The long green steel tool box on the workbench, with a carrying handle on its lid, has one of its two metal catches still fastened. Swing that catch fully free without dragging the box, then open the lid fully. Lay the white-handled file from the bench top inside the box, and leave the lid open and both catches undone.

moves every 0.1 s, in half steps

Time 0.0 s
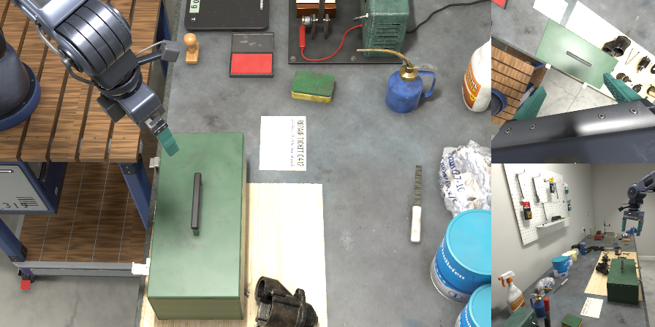C559 R454724404516599502564491424110e353637483

R500500500500500500460
R498508504501502499460
R493522510502508496460
R485544519505516490460
R478566529509522486466
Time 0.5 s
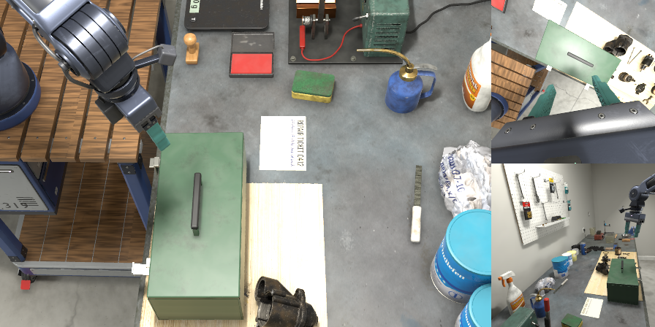C559 R452728405519598503560491421070e352636484

R472586537511530482500
R468598543512534481500
R464606547512538478500
R464610547514538477500
R463612548514538477500
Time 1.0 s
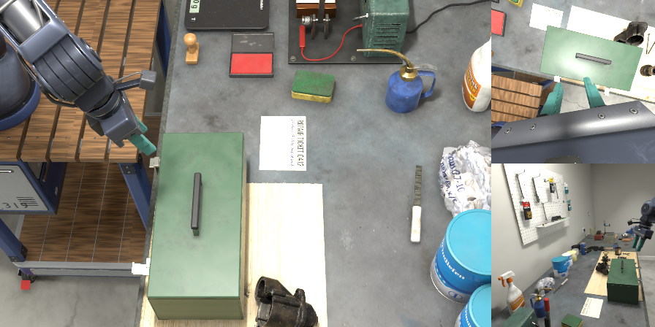C559 R446749414534594505538491408040e346636488

R463610545514538477500
R463610545512540478500
R461610544512540478500
R464606544512538478500
R466598540512534481500
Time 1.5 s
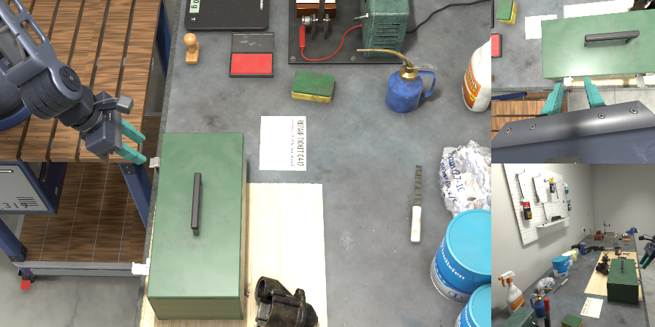C559 R439771423550587502511496401040e344635488

R472580531511528485500
R478560523506522489500
R485538514505514493500
R491520508
hold
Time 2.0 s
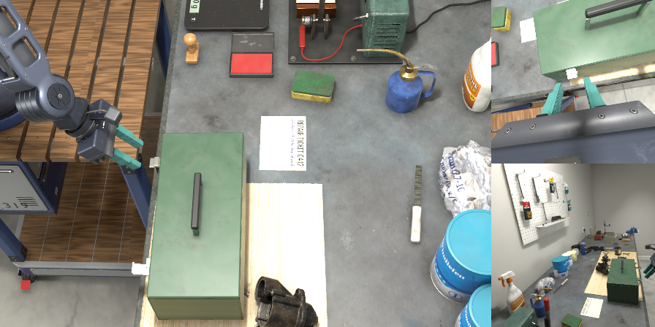C559 R435781427556583499499500400040e347636486

hold
hold
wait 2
R508510500
R517522501
R525534501
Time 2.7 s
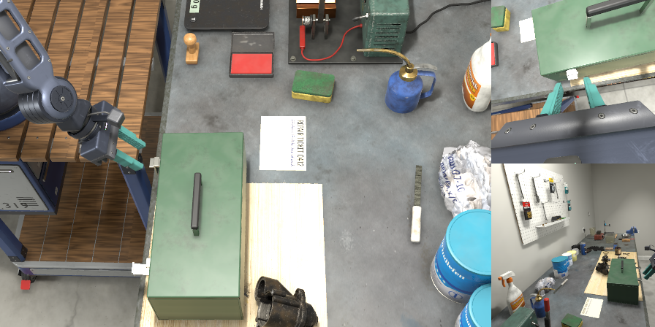C559 R437783427556583499499500400040e348636484

R528538501
R527538500
R524534500
R517524501
hold
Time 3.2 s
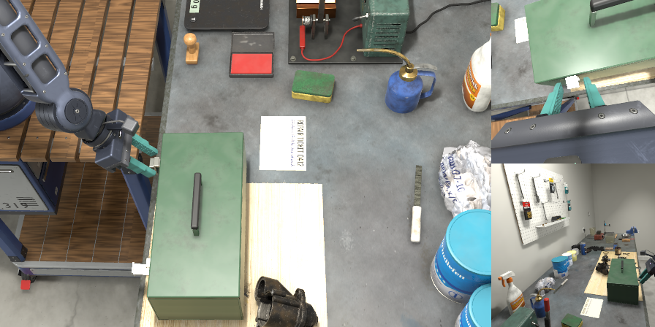C559 R441790427556583499499500400040e356638477

hold
hold
hold
R500500500500500500478
hold
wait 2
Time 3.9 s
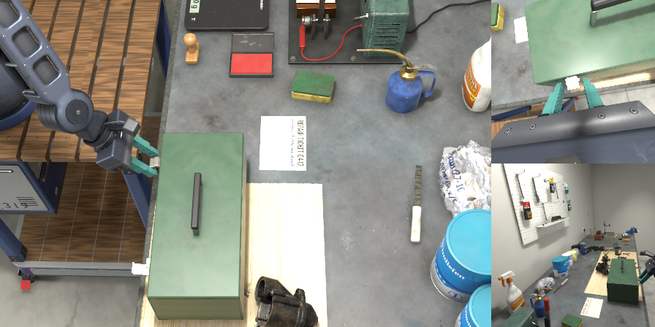C559 R442790427556583499499500400026e357638477

hold
hold
R497502500
R492506500
R484512501
R479516501500500500500
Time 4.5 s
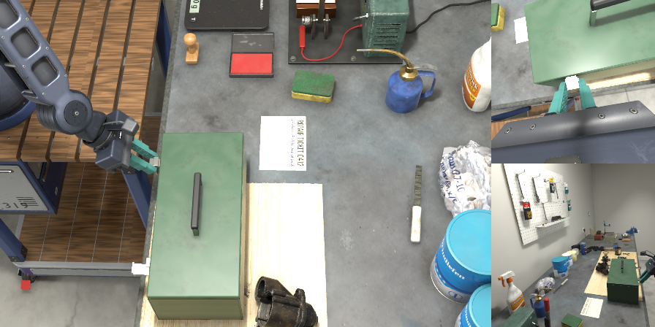C559 R441790427556583499498500400022e357638477

R476520500
R479522501
R482524501
R484526501
R489528500
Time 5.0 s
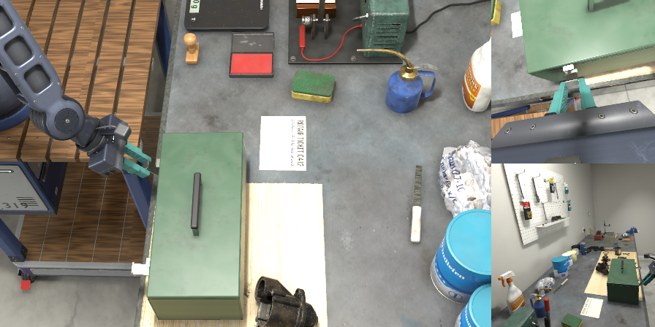C559 R437794427557582499498500400022e358639475

R492530500
R497530500e529510481
R500530500
R503524500
hold
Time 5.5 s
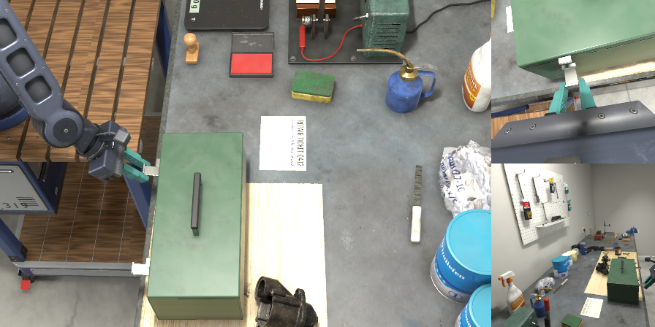C559 R436799427557582499499500400022e362640471

hold
hold
hold
R500500500500500500500
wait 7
R500500500500500500518
hold
hold
hold
hold
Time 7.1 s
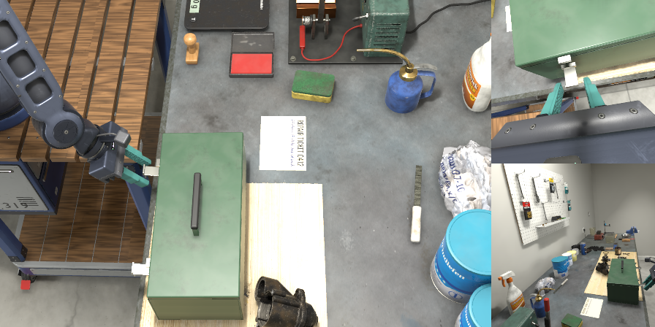C559 R436799427557582499499500400040e363640471

hold
R500496500
R497480500
R497462500500500503500
R493438501
R493420498499498501500
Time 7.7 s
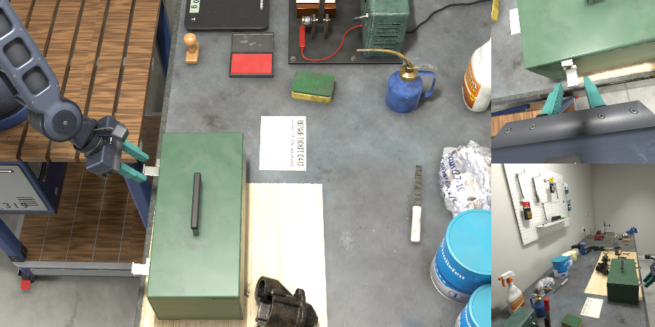C559 R435793427556583499499500400040e358639475

R495408491492490500500
R504408483485478498500
R518426472475464499500
R531448463466452499500
R540470458460446498500
